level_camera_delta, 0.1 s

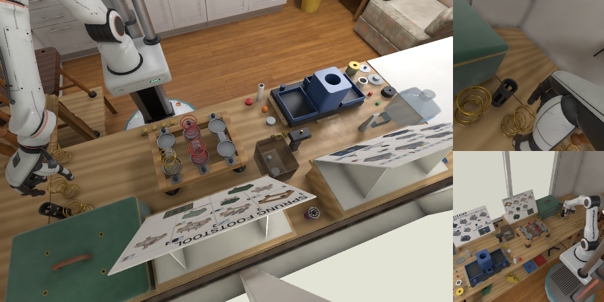R -639 705 236, -2 100 0, -82 -2 -57, 51, tips 21 16 177, 21 116 178, 9 62 106, -14 57 94, -31 56 84. Base. Camera 798, -2 89 46, 100 2 0

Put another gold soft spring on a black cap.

R500502500500500500501t500500500i500500500m500500500r500500500l501500499 B500500500
